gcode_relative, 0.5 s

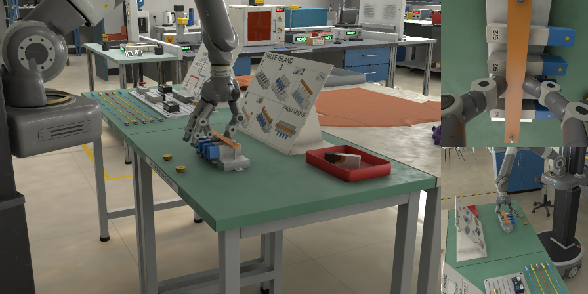R 630 60 876, 0 1 -100, -94 33 1, 17, tips 0 -21 175, 30 95 176, 0 19 178, -30 96 176. Camera -409 -1048 1289, 65 70 -29, 73 -69 -1

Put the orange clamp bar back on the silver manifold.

G91 G1 X-0.1 Y0.2 Z-3.2 A0.0 B0.0 C0.0 S26.5
M100 (thumb) 0.0 -13.5 2.4
M100 (middle) 0.0 19.0 5.3
